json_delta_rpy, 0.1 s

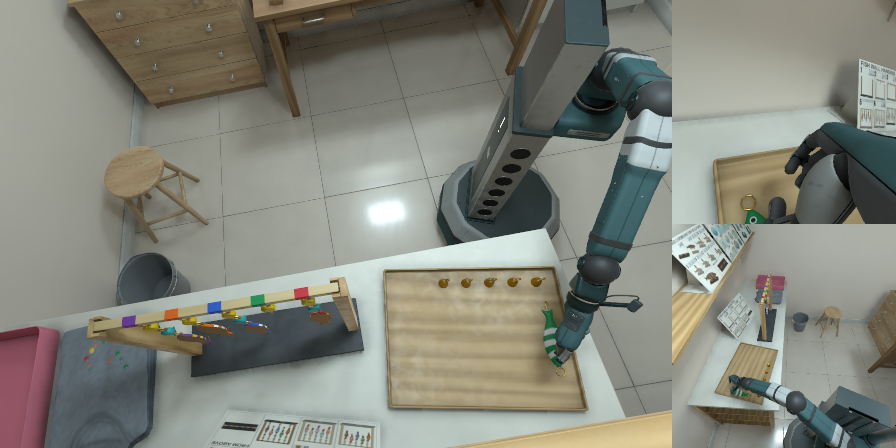R 8 -757 883, 32 -31 -90, -56 -82 8, 18, tips 16 23 106, 17 69 106, 6 43 73. Base. Camera -440 -937 1908, -18 37 -91, 97 22 -10

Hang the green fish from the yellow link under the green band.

{"arm": {"position": {"x": 0.8, "y": -10.6, "z": -10.7}, "rotation": {"roll": 1.7, "pitch": 0.3, "yaw": 0.4}, "grip": 0.23, "thumb": {"thumb_x": -0.3, "thumb_y": -0.1, "thumb_z": 0.9}}}
